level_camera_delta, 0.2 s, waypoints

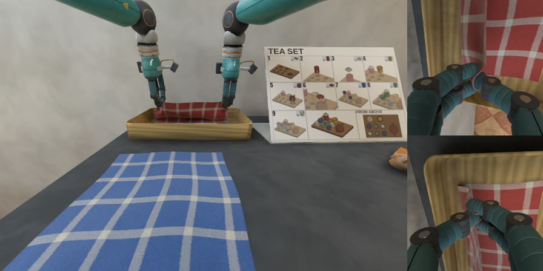R 84 83 513, -1 97 25, 0 25 -97, 0, tips 0 -3 144, 12 -1 147, -12 5 147. L -164 80 511, 0 97 25, 1 25 -97, 0, tips 0 5 146, 12 -4 148, -12 -3 147. Base. Head 0 23. Camera 974, 0 39 92, 100 0 0

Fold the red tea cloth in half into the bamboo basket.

R500503496498500500500t500509496i500492495m500490495 L500504496498500500500t500488494i500511495m500510495 B500500500 E500500
